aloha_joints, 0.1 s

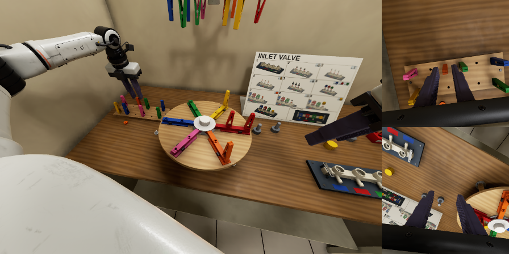R joints 135 43 -106 118 107 -77 37, 433 -138 234, 36 10 -93, -55 83 -12, 50. L joints 109 70 -108 74 -87 82 20, 512 547 89, 17 5 -98, 30 -95 0, 28. Torso joints 324. Base. Head 28 46. Camera 141 38 444, 61 33 -72, 47 -88 0
[1.908, 1.227, -1.893, 1.286, -1.520, 1.431, 0.354, 0.22, 2.357, 0.758, -1.849, 2.062, 1.875, -1.351, 0.646, 0.39, 0.324, 0.000, 0.000, 0.000, 0.489, 0.801]

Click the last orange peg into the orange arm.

[1.864, 1.234, -1.900, 1.296, -1.523, 1.379, 0.360, 0.22, 2.357, 0.758, -1.849, 2.062, 1.875, -1.351, 0.646, 0.39, 0.324, 0.000, 0.000, 0.000, 0.489, 0.802]
